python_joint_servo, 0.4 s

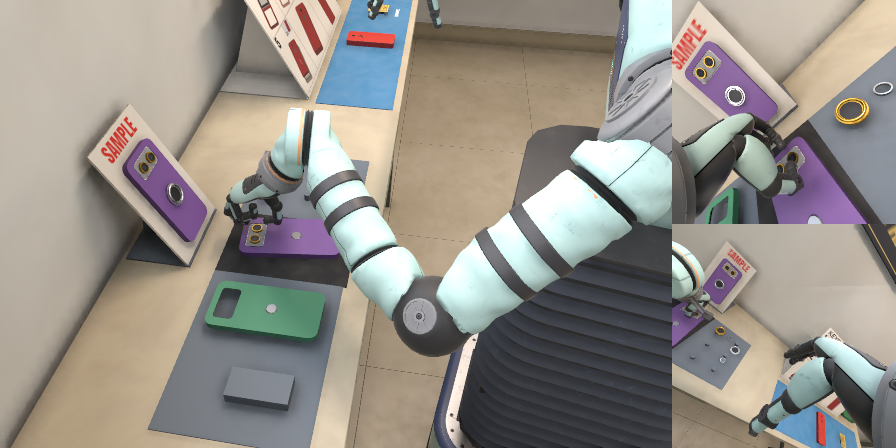R joints 122 52 -82 127 -132 102 -109, 407 -34 272, 0 0 -100, 100 0 0, 81, tips 13 -10 103, 18 89 104, 3 89 105. L joints 40 35 -26 101 54 -109 90, 556 222 19, -4 -3 -100, -95 -30 4, 12, tips 14 -21 91, 15 -55 92, 6 -38 54. Torso joints 230. Camera 209 797 660, 25 -67 -70, -94 -35 0
right.servo_j([2.131, 0.908, -1.432, 2.217, -2.299, 1.783, -1.895])
right.gripper.move(0.081)
right.move_thumb(0.013, -0.010, 0.103)
right.move_index(0.018, 0.089, 0.104)
right.move_middle(0.003, 0.089, 0.105)
left.servo_j([0.691, 0.611, -0.458, 1.762, 0.936, -1.906, 1.565])
left.gripper.move(0.012)
left.move_thumb(0.014, -0.021, 0.091)
left.move_index(0.015, -0.055, 0.092)
left.move_middle(0.006, -0.038, 0.054)
torso.move(0.230)

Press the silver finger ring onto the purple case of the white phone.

left.servo_j([0.756, 0.597, -0.488, 1.782, 1.003, -1.847, 1.386])
left.gripper.move(0.025)
left.move_thumb(0.013, -0.014, 0.091)
left.move_index(0.013, -0.065, 0.091)
left.move_middle(0.006, -0.037, 0.062)
